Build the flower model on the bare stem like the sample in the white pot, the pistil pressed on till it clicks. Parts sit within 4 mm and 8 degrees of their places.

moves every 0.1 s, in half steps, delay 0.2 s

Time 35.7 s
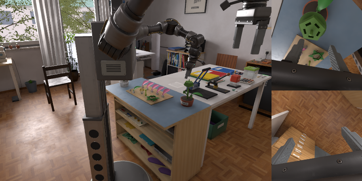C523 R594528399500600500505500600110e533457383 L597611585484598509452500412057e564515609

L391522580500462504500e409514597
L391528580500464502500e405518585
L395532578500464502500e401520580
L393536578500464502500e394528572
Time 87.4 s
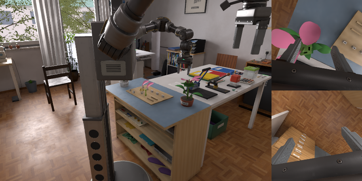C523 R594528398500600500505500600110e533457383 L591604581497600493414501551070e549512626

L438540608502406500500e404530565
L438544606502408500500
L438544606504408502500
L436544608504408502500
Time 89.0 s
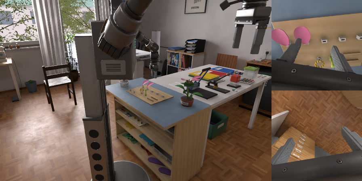C523 R594528399500600500505500600110e533457383 L541637666501600500542499409070e497528649

L492536514500486500500
L498522502
L498508500
hold
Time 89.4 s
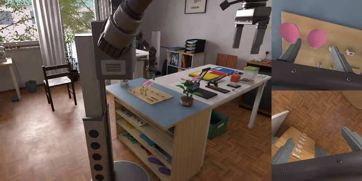C523 R595528399500600500505500600110e533457383 L538645672500600500559500419070e501530648

hold
hold
hold
hold
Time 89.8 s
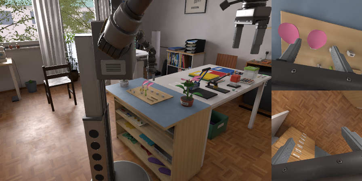C523 R595528399500600500505500600110e533457383 L537646672500600500559500419070e501530648

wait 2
Re498508508 L500514498e498514500
L498528496e506520498
L496544494e516526495
L498548496e526526493
L496546498
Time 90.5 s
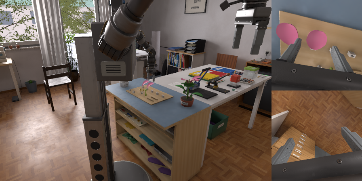C523 R594528399500600500505500600110e533458384 L537649672500600500559500419070e503534648

L498534498
L500518500
L500506500
hold
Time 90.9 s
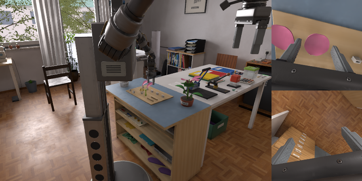C523 R595528399500600500505500600110e533458384 L537658671500600500559500419070e507538647

hold
hold
L500500500500502500474
hold
hold
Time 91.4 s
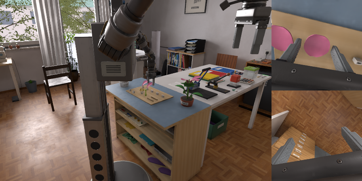C523 R594528399500600500505500600110e533458384 L537658671500600500558500419069e507538647

hold
hold
hold
hold
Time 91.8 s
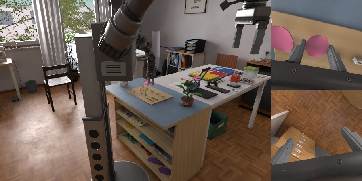C523 R594528399500600500505500600110e533458384 L537658671500600500558500419048e507538647

hold
L500486500500500500497
L502468500
L502444502
L500428500
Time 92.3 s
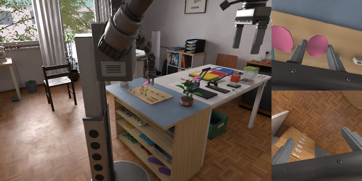C523 R595528399500600500505500600110e533458384 L537655671500600500558500419046e505536647

L500420498500498500500
L506424496500494500500
L521440485500492500500
L539456471500488500500
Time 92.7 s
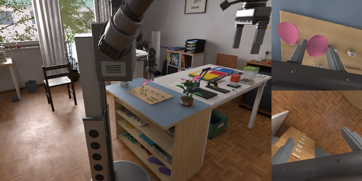C523 R594528399500600500505500600110e533458384 L537642671500600500559500419046e496530649

L560462452502484500500
L578460437502478498500
L592456427502476498500
L593456425500476498500
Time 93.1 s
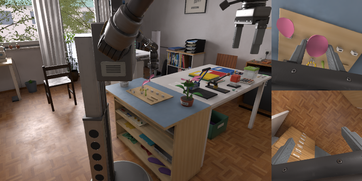C523 R594528399500600500505500600110e533458384 L546633664501600501566500425046e497529649

L595454423500474500500
L597454423502474500500
L597454423502474500500e585490477
L595454423502474498500
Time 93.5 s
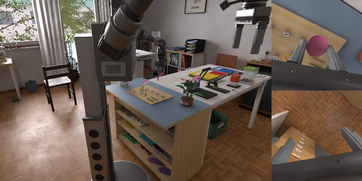C523 R594528399500600500505500600110e533458384 L565624649502600502579500438046e511529647

L595452423502474498500
L595454421502474498500e595476459
L597454421502474500500e604456444
L595454423502474500500e600442438
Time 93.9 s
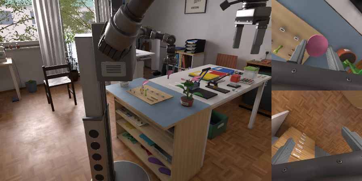C523 R594528399500600500505500600110e533458384 L584614634502600504588500453046e529526640

L593454425502476500500e596446431
L588456429502476498500e584454429
L574464439502480500500e572460431
L555476456502484500500
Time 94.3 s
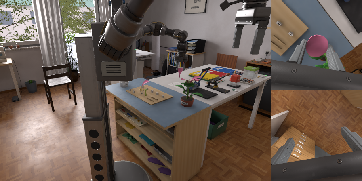C523 R595528399500600500505500600110e533458384 L603605619502600506595500469046e548516626

L535496473
L520516485500496498500
L508518496
L500508500500498500500
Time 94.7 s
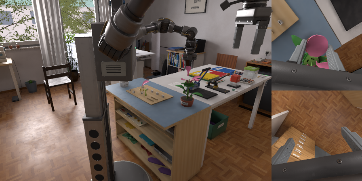C523 R595528398500600500505500600110e533458384 L613602610501600507598500478046e557514618

hold
hold
hold
hold
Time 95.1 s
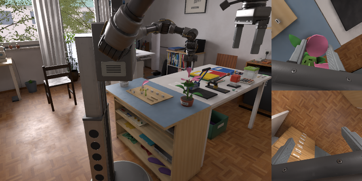C523 R594528399500600500505500600110e533458384 L614604610501600507598500480046e557514617

hold
L500500502
hold
hold
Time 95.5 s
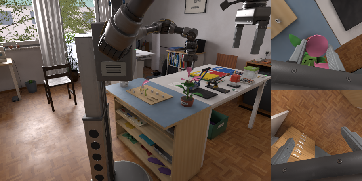C523 R595528399500600500505500600110e533458384 L614604610502600507598500479046e557514618

hold
L496500486
L493502472
L488504454
L488504446502500500500
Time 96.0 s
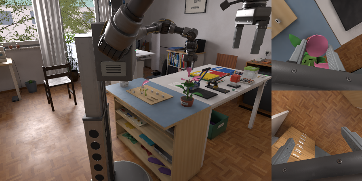C523 R595528399500600500505500600110e533458384 L613604608502600507598500479046e557514617

L488510454
L493516470
L496520488
L500518496
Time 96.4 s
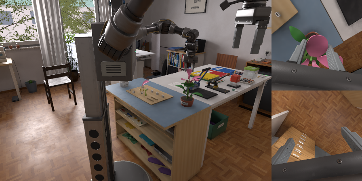C523 R594528398500600500505500600110e533458384 L611606599502600508598500479046e558515616

L500518500
L500520500
L498522500
L500520500
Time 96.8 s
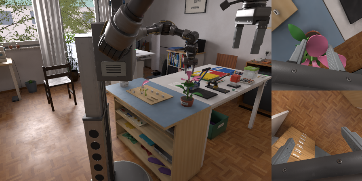C523 R595528399500600500505500600110e533458384 L611609599502600508598500479046e559517616

L500514500
hold
hold
hold
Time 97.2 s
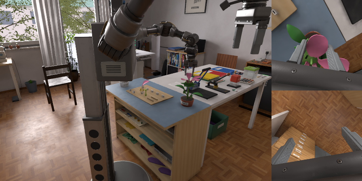C523 R595528399500600500505500600110e533458384 L611613598502600508598500479046e559519615

L500498500500500500521
hold
hold
hold
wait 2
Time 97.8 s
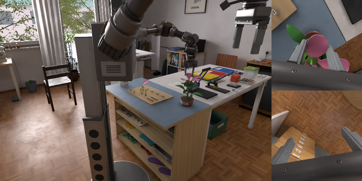C523 R595528399500600500505500600110e533458384 L611613599502600508598500479046e559519615

hold
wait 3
L498484498
L498466498
L490450506500502498500
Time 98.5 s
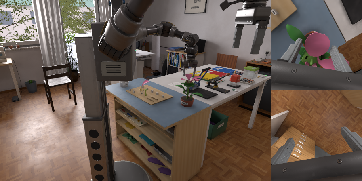C523 R595528399500600500505500600110e533458384 L611613599501600508598500479067e559519616

L479448517500504500503e473464525
L461468537498508500500
L444496556498514502500
L427520577498518502500
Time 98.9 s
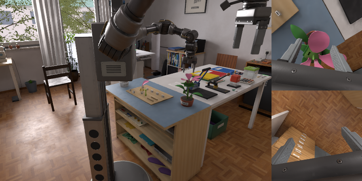C523 R595528399500600500505500600110e533458384 L608603600502600508597500478070e554513620

L419528589498520500500
L411536597498522500500
L411540595498522500500
L409542593498522502500
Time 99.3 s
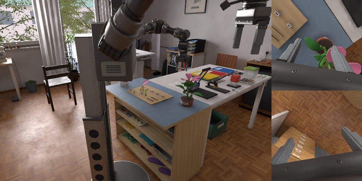C523 R595528399500600500505500600110e533458384 L594607616503600506594500465070e537517635

L409542593498522502500
L411542593498522502500
L411542595498522502500
L411544597498522500500
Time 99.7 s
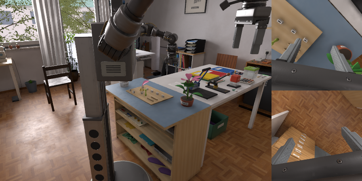C523 R594528399500600500505500600110e533458384 L576615635502600504587500451070e517523645

L409542595498522500500
L411542593500522502500
L411542593500524502500
L411542595500524502500
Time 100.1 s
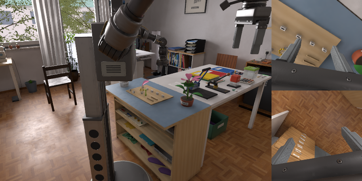C523 R594528399500600500505500600110e533458384 L556625657502600502578500437070e501528649

L409542595498522502500
L413542593498520502500
L417542589500520500500
L433540574500518500500
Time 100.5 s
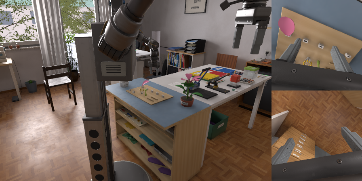C523 R594528399500600500505500600110e533458384 L538634676500600500567500426070e493530650

L448542556500514500500
L471542531
L484540515502504502500
L498524502
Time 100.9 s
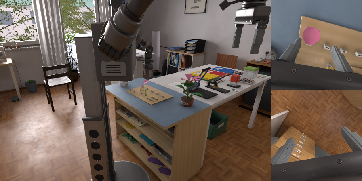C523 R594528399500600500505500600110e533458384 L526642688500600499559499420070e497531649

hold
hold
hold
hold
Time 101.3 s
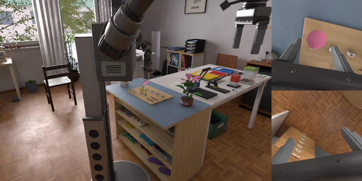C523 R595528399500600500505500600110e533458384 L526646688500600500559500419070e499532649

L498514498
L496530498
L494544496
L494548498500502498500e522530493
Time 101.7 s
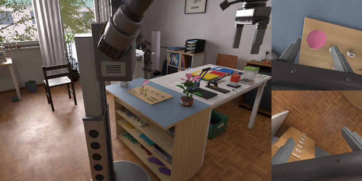C523 R594528399500600500505500600110e533458384 L526647688500600500559500419070e501533648

L496544498e516534493
L496534498e508532496
L500520498
hold
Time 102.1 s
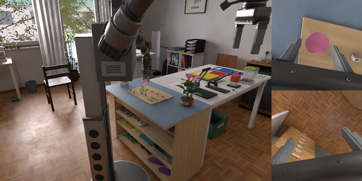C523 R595528399500600500505500600110e533458384 L525656687500600500558500419070e505540647

hold
hold
L500498500500500500474
hold
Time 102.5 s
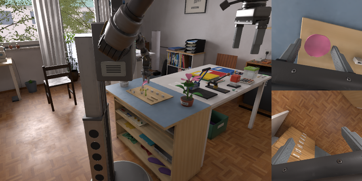C523 R594528399500600500505500600110e533458384 L525658687501600500558500419070e505540647

hold
hold
hold
hold
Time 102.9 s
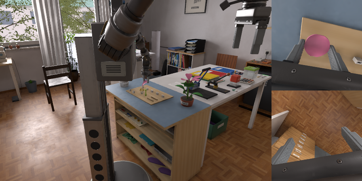C523 R594528399500600500505500600110e533458384 L525658687501600500558500419049e505540647

hold
hold
L500488500500500500495
L502470502
L502448502
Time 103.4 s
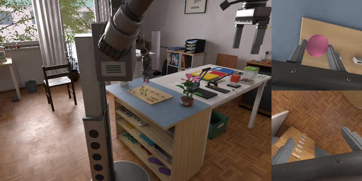C523 R594528399500600500505500600110e533458384 L525657687500600500558500419047e505540647

L504434496500498500500
L509436482500488500500
L521446465500478500500
L538454443500464500508
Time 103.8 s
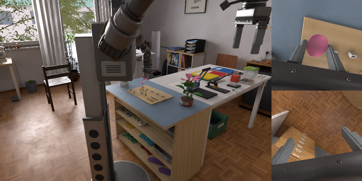C523 R594528399500600500505500600110e533458384 L526646686501600500560500420045e497532649

L551456424500452500500
L561454408500442500500
L565452400500438500500
L566450396502436500500
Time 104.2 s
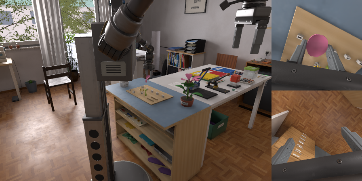C523 R594528399500600500505500600110e533458384 L537635670501600502585500447046e491528650

L566450396502436500500
L568450396502436500500
L568452398500434500500
L566452398500434500500
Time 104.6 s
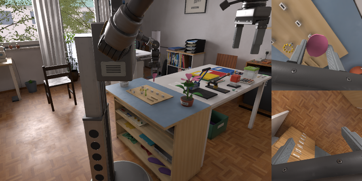C523 R594528399500600500505500600110e533458384 L549626651501600504599500483046e495528649

L566450396502434500500
L566450396502434500500
L566450396502434502500e599490475
Re500500498 L564452396500434502500e605472466
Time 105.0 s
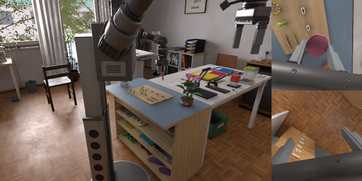C523 R594528399500600500505500600110e533458384 L564615628499600505594499533046e510528647

Re500502498 L566450396500434502500e611452456
L563452400500436502500e602442450
L559452404502440502500e598438443
L549462418502450502500e580442445
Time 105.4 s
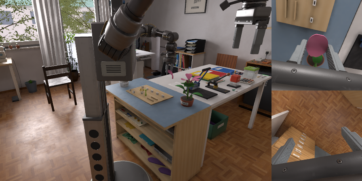C523 R595528399500600500505500600110e533458383 L575607610496600505575500567046e531520639

L540474437500460502500e562448450
L525496461498474500500e539466465
L513514480498484500500
L504516494
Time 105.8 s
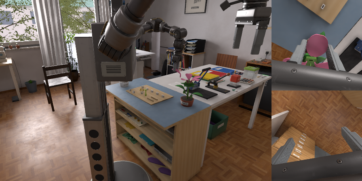C523 R595528398500600500505500600110e533458384 L584602596494600504552500585046e544510629

L500508498500498500500
L500500500
hold
hold
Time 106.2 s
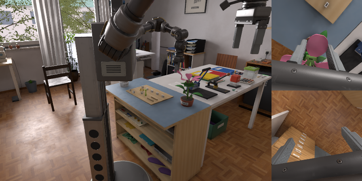C523 R595528399500600500505500600110e533458384 L584604596493600504550500586046e545510628

L512500494
L524502487
L539504477500500502500
L545504472502500502500
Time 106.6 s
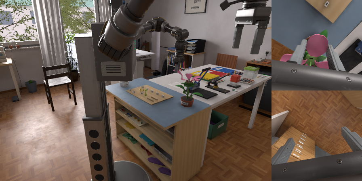C523 R594528399500600500505500600110e533458384 L587604594493600504550500586046e547510626

L537510477502500502500
L521516485
L508520494
L502518500
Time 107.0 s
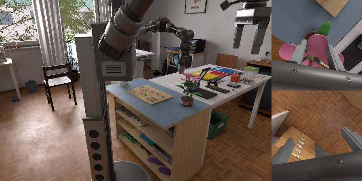C523 R595529398500600500505500600110e533458384 L593606590492600505550500586046e554511620

L498518502
L498520502
L500520500
L500520498
